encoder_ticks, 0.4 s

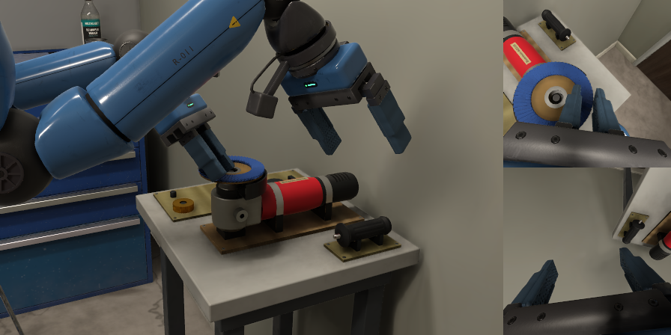R joints 9 7 122 0 -93 -30, 553 -288 247, 57 -9 -82, -27 92 -28, 94. L joints -29 -4 110 15 -68 159, 461 -55 140, 42 -51 -75, -76 -65 1, 21. Torso joints 841. Base. Camera 157 -781 449, 41 83 -36, 90 -44 2
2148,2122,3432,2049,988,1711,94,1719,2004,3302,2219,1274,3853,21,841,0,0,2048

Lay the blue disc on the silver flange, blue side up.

2148,2122,3432,2049,988,1710,94,1719,1999,3273,2222,1308,3844,0,841,0,0,2048
